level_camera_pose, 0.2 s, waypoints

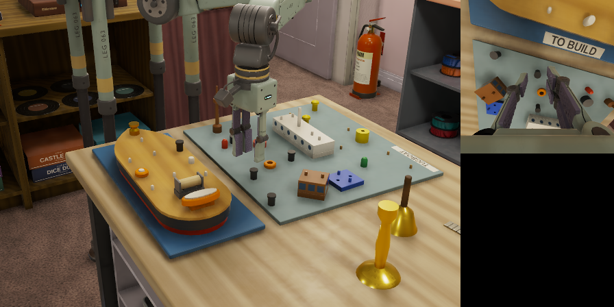R 41 507 1006, 0 100 0, -68 0 74, 35. Base. Camera 587, 0 46 89, 100 0 0
R510627501500600500432500574035 B500500500

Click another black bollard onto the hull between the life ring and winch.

R512632503500600500432500573035
